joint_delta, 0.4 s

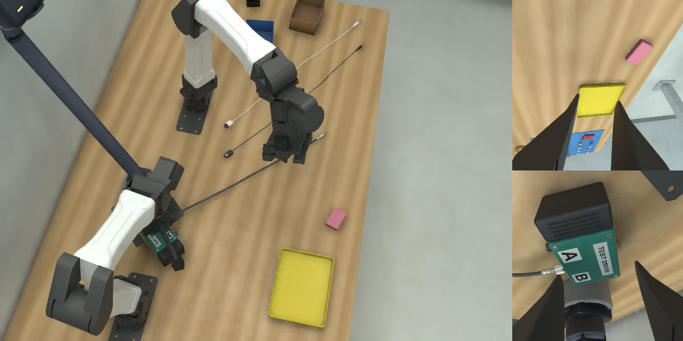R joints 81 -23 135 59 71 -58, 70 -117 887, -29 20 -94, -64 -77 3, 75. L joints 37 1 96 58 80 -56, 352 90 983, 23 -39 -89, 96 -3 26, 38. Camera 351 -604 2168, -6 48 -88, 98 20 4

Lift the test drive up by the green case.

R500505564420497500500 L500500500500500500501
